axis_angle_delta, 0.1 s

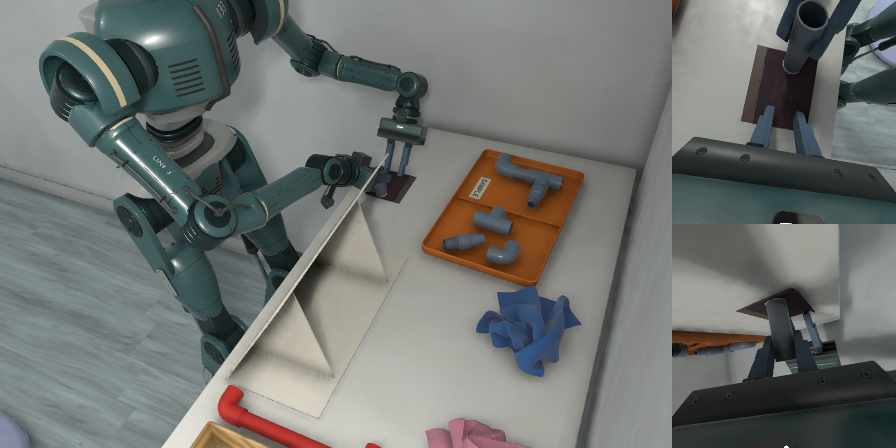R 349 247 838, 16 82 -55, -98 20 0, 26. L 338 328 797, 6 -53 -85, -99 -12 0, 28. Base. Camera 977 -739 1726, -46 59 -66, 82 57 -7

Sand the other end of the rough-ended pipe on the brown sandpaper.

right position: -0.5 3.3 0.3; rotation: 0.00 -1.00 0.01 1.2; gripper: 0.0
left position: -0.1 0.0 -0.9; rotation: 0.88 0.44 0.18 0.5; gripper: 2.8
